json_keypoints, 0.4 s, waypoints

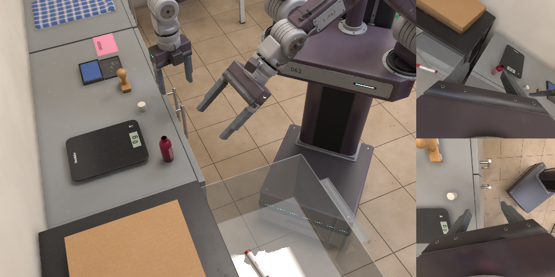R 358 -429 890, 0 0 -100, -84 54 0, 81. L 533 -217 979, 57 -49 -66, -49 -85 20, 87. Camera 1149 110 1706, -58 -32 -75, -42 90 -6
{"right": {"points": [358.3, -428.7, 1009.8, 400.9, -455.8, 889.8, 315.9, -401.3, 889.8]}, "left": {"points": [463.9, -158.6, 1058.3, 506.2, -262.4, 989.6, 559.0, -171.7, 968.5]}}

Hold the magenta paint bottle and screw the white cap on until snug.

{"right": {"points": [386.4, -470.8, 1006.9, 431.9, -477.6, 887.1, 341.9, -464.6, 886.7]}, "left": {"points": [467.7, -204.5, 1070.9, 516.5, -318.5, 1033.2, 580.4, -245.2, 1021.5]}}
